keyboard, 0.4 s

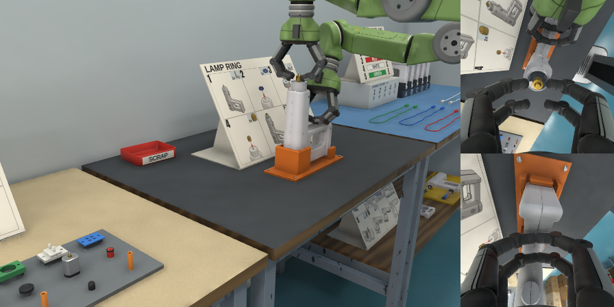R 229 286 1133, -23 91 -35, 85 1 -53, 0, tips 18 -7 129, 18 4 129, -18 5 131, -18 -6 131. L 166 159 1058, 0 100 0, 93 0 -37, 23, tips 19 19 131, 18 -20 130, -18 -19 130, -18 19 130. Base. Camera 399, 0 31 95, 100 -1 0

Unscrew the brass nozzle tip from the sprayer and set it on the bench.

L> a9 w11 e50 x1
